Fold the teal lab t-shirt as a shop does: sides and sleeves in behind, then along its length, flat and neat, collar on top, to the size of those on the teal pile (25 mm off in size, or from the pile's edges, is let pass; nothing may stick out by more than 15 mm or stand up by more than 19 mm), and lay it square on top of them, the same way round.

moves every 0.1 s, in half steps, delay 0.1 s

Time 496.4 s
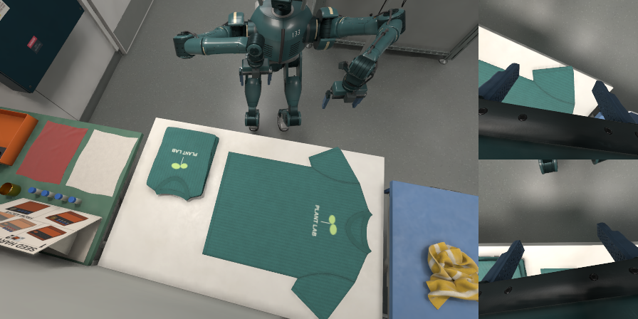C569 R508718428499600500600501499110e437676446 L592707386500600500600500500110e636664446

hold
B503501499
B509505496
B519509493
B529514489
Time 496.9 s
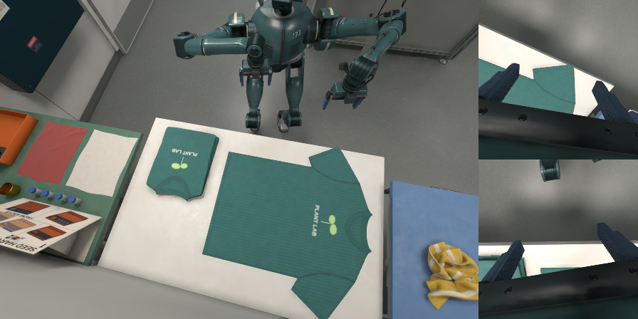C569 R508718426499600500600501499110e437676445 L592707383500600500600500499110e636664444

B538518485
B546522482
B552525480
B557527478
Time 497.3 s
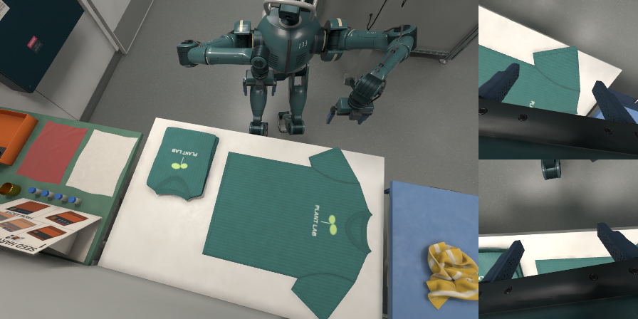C569 R513718411499600500600501494110e442676434 L594707364500600500600500495110e640664425

B560528476
B563529475
B562529476
B562529476
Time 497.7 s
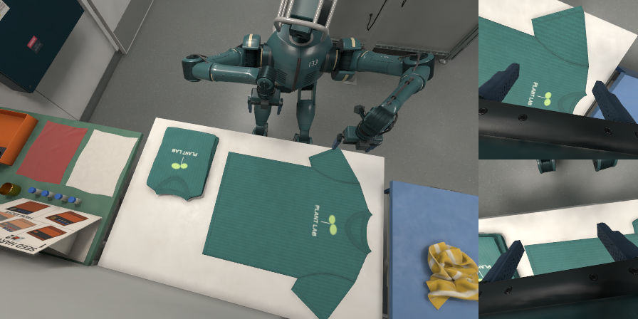C569 R517718387499600500599501487110e448676416 L595707335500600500599500488110e646664393

B559528477
B555526478
B549523480
B542519483
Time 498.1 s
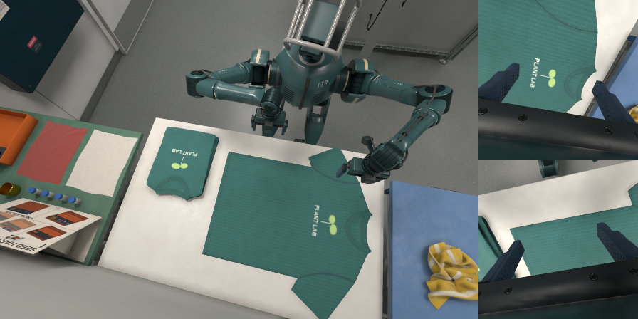C569 R520718364499600501598501481110e453676397 L595707307500600500598500481110e649664361

B534516487
B525512491
B515508494
hold
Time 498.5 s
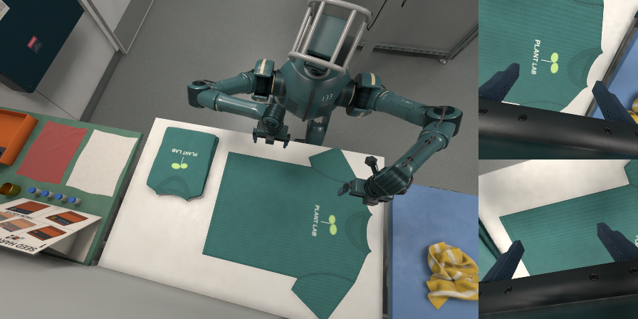C569 R521718351499600501597501477110e456676384 L593708291500600501597500478110e649664340

hold
R498498501 B500500500
R486496498500508500500 L504504502500508500500
R472492494500516500500 L508510504500516500500
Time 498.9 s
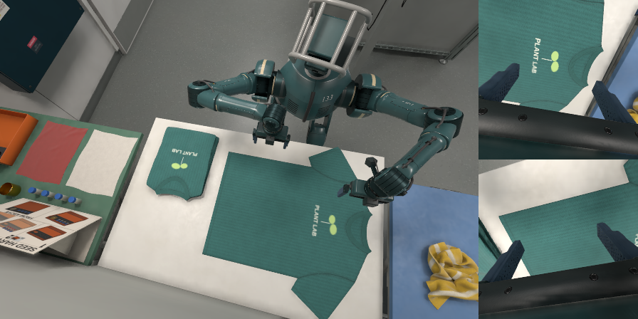C569 R521718351499600501597501476110e456676384 L593707291500600500597500477110e649664340

R464488496498520501500 L511510507500520500500
R459486494498522501500 L512510509500522500500
R455486492500526503500 L513514507500526500500
R450484491500528503500 L515514509500528500500
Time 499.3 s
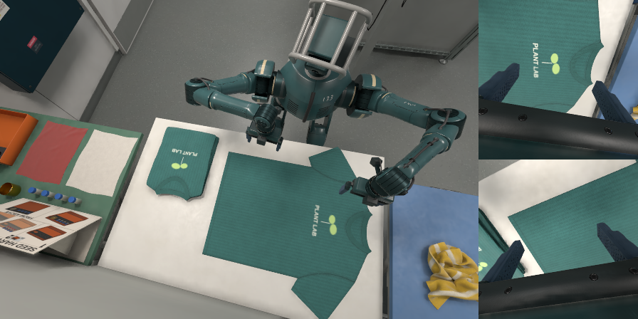C569 R513715350499600500592501462110e452677388 L596710292500600500593500462110e652666340

R445482492498530501500 L516514510500530500500
R443482492497532502500 L516514510500532500500
R440482491498534504500e486498531 L516516510500534500500e521508507
R440480491500534503500 L519518511500534500500
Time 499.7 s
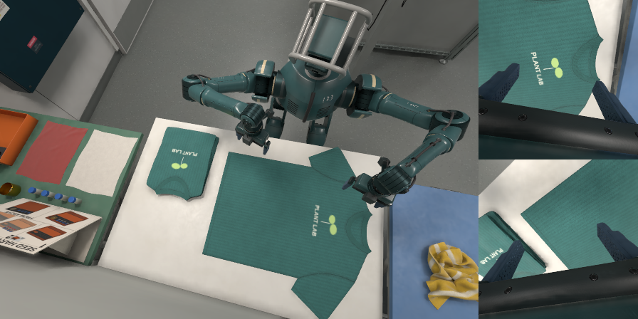C569 R501712348497600499581502442110e449678394 L599713294500600500582500442110e657669340

R437478491500536503500 L519518511500536500500
R436478489498536504500e492490532 L519518511500536500500
R433478489498538504500e496482536 L520520512500538500500
R431478490497538502500e498480537 L521520514500538500500
